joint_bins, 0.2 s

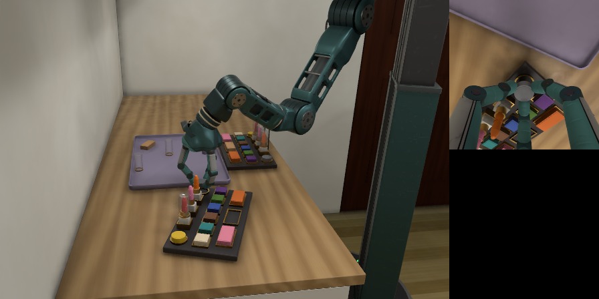R joints -57 33 89 -23 -88 -148, 396 405 52, 0 0 -100, -95 -33 0, 24, tips 0 -21 152, 18 10 152, -17 10 152. Torso joints 591. Base. Camera 90 1280 510, 25 -89 -37, -96 -28 2

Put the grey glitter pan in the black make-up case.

128 126 125 128 133 130 17 128 128 128 128 128 128 128 128 128 128 128 128 128
